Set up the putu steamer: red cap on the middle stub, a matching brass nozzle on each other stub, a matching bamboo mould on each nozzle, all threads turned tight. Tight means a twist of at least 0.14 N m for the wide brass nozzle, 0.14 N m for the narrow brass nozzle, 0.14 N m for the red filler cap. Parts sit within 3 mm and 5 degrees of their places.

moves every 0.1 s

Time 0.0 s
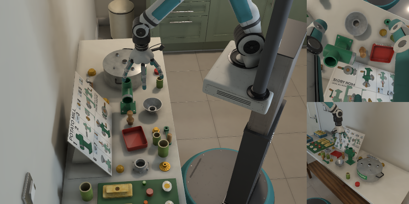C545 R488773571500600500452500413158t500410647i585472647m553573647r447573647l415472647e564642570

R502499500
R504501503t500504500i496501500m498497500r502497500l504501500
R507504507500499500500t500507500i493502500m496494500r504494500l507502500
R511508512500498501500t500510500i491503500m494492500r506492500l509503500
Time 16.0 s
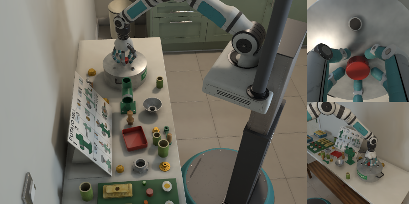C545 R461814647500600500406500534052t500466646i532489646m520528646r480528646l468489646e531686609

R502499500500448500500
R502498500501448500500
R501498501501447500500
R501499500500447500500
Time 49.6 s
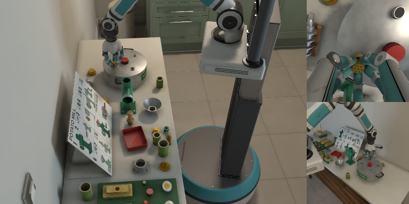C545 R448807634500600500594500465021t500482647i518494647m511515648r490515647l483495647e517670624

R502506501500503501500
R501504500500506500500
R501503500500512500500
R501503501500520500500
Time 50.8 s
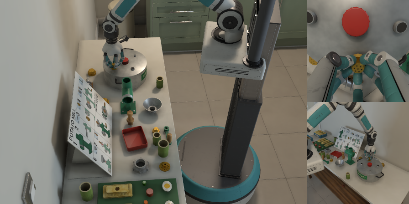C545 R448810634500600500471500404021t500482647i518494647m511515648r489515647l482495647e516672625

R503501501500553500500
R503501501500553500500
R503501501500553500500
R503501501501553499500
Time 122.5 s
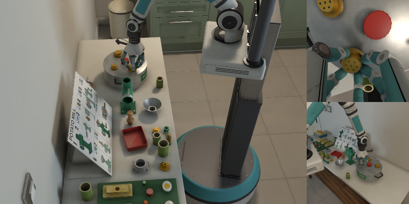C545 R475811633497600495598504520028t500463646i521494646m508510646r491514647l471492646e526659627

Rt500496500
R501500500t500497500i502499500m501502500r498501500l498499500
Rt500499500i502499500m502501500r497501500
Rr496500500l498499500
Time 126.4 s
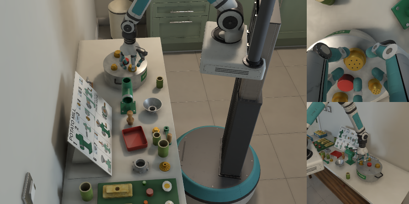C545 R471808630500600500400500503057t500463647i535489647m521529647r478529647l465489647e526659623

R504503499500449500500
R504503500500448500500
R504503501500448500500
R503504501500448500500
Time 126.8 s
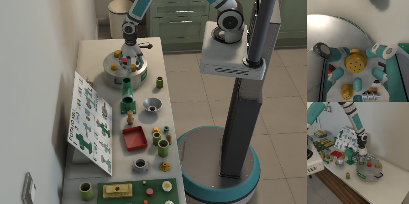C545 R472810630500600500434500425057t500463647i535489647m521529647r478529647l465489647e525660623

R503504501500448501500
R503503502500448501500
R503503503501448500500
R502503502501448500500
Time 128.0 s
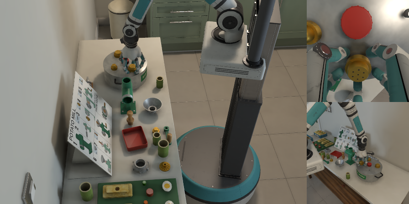C545 R473814631499600500593501463057t500463647i535489647m521529647r478529647l465489647e523663624

Rt500501500i499500500m500499500r501499500l501500500
R501499501500501500500t500505500i495501500m498497500r503496500l505501500
R501499501500503500500t500506500i494502500m497496500r504495500l506502500
R501499501500505500500t500506500i494502500m497496500r504495500l506502500
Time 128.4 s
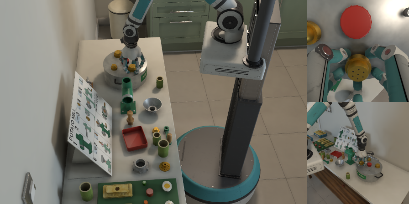C545 R473814631500600500592501461050t500467647i532490647m520527647r481526647l469490647e523662624

R501499501500505500500t500506500i494502500m497496500r504495500l506502500
R501499501500505500500t500506500i494502500m497496500r504495500l506502500
R501499500499505500500t500500499i499500499m497496500r501499499l506502499
R502500500499517500500t500503499i495502498m498497499r503495498l504501498
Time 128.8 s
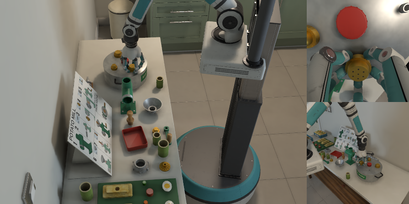C545 R472814631500600500589500455043t500471648i529490648m518524647r483524648l473491648e523662624

R502500501500537500500t500507497i490504496m495494497r505491496l508502496
R501500501500549500500t500510496i487505495m493492495r507489495l511504495
R501500500500552500500
R502499500500553500500l511504495
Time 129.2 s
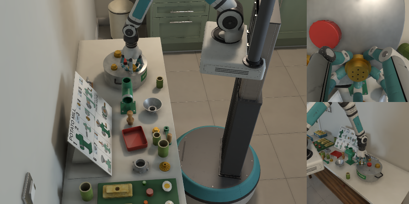C545 R472814631500600500552500414041t500471647i528491647m517523647r483523647l473491647e523663624

R502499500500554500500
R502499500499554500500
R502499500499553500500
R502499500500553500500
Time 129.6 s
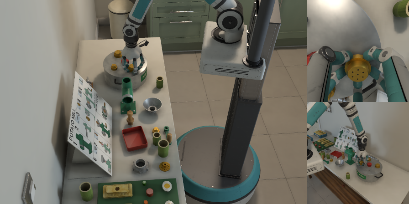C545 R472814631500600500465500406041t500471647i528491647m517523646r483523647l473491647e523663624

R502499500500553500500
R502499500500553500500
R501499500499553500500
R501499500499553500500
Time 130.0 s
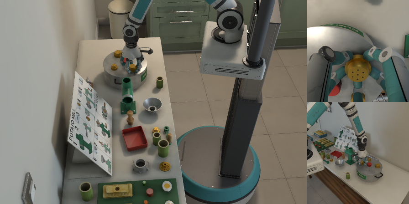C545 R473814631500600500408500460041t500472647i528491647m516523646r483523647l473491647e523663624

R501499500500554500500
R501499499500553500500t500508497i489502495m495492496
R501499500499553500500
R501499500499553500500
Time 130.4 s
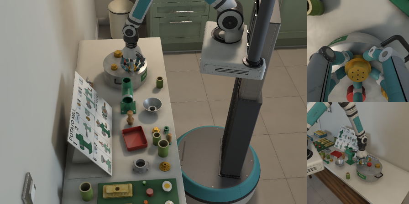C545 R473814631500600500408500538041t500472647i528491647m517523646r483523647l473491647e523663624

R501499500500553500500
R501499499500553500500
R501499499500554500500
R501499500500554501500
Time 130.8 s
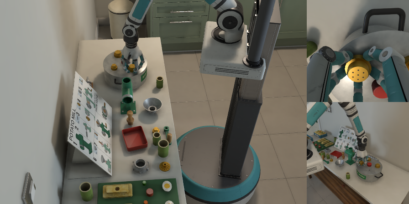C545 R473814631500600500464500593042t500472647i528491647m517524647r483524647l473492647e523663624

R501499500500553501500
R501499500500553500500
R501499500499553500500
R501499500499553501500
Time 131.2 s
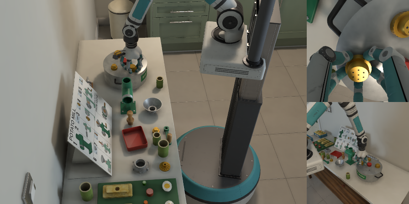C545 R473814631500600500541500591042t500472647i528491647m517523647r484524647l473492647e523663624

R501499500500554501500
R501499500500554500500r505488495l511502496
R501499500500553500500
R501499501500549500500
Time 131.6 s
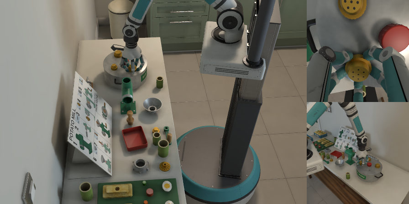C545 R473814631500600500594500533041t500472647i528491647m518523647r484523647l474492647e523663624

R501499501500531500500
hold
R501499500500502501500
hold
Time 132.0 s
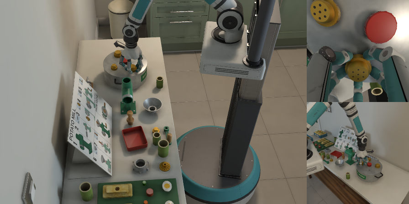C545 R473814631500600500600500506041t500472647i528491647m518523646r484523647l474491647e523663624

R501499501500500500500
hold
Ri488504496m493492496
Rt500506498i491503497m495494497r504491497l508502497
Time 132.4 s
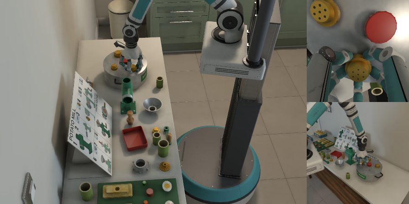C545 R473814631500600500600500506041t500471647i528491647m517523646r484523647l474491647e523663624

R501499500500498500500t500502499i497501499m498498499r501497499l503501499
R501499500500496500500t500499500i501500500m501500500r500501500l499500500
R501499501500495500500m501500500
R501499501500495500500t500499500i501499500m501500500r500501500l499500500
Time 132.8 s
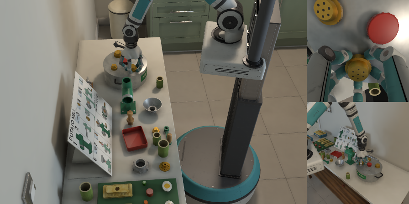C545 R473814631500600500599500511044t500470647i530491647m518524647r483524647l472491647e523663624

R501499500500492500500m501501500r500501500
R501499500500485500500t500497500i503498500m502503500r498502500l497499500
R501499501500470500500t500494499i506497499m504506499r496506499l493498499
R501499501500456500500r496505499
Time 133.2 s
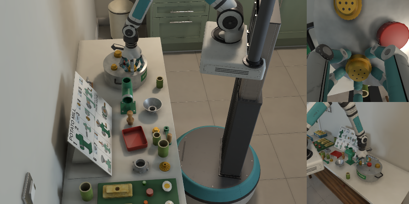C545 R473814631500600500589500545053t500466647i534489647m521528646r480528647l468489647e523663624

R501499501500449500500i503499500m501503500
R501499501500447500500t500499500r499501500
R501499501499447500500i499501500
R501499501499447500500
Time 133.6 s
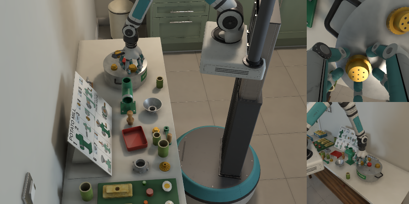C545 R473814631500600500531500595057t500464646i535488647m521530647r479530647l465489646e523663624

R501500501500448501500
R502500500500448501500
R501499500500447500500
R501499501500447499500m501500500
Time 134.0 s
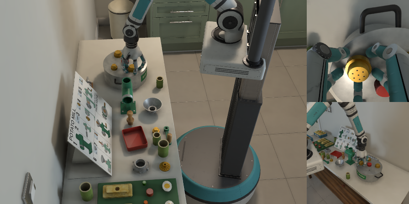C545 R473814631500600500454500589057t500464646i535489647m521530646r479530647l465489646e523663624

R501499501500447500500
R501499501500447500500
R501499501500448500500
R501499500500448500500
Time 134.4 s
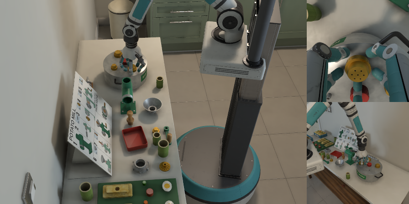C545 R473814631500600500404500529057t500464646i535489647m521529646r479529646l465489646e523663624

R501499500500447500500
R501500501500447500500
R501500501500447500500
R501499501500448500500
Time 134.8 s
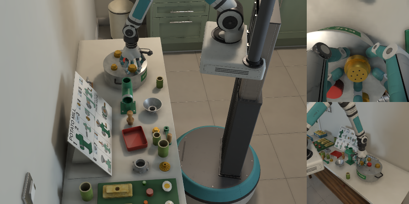C545 R473814631500600500412500452057t500464646i535489647m521529646r479529647l465489646e523663624

R501499501500448500500
R501499501500447500500
R501499500500447500500
R500499500500447500500
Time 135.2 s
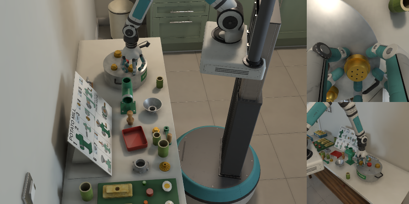C545 R473814631500600500473500404057t500464646i535489647m521529646r479529647l465489646e523663624

R501499501500447500500
R502499501500447500500
R502499501500448500500
R501499501500448500500
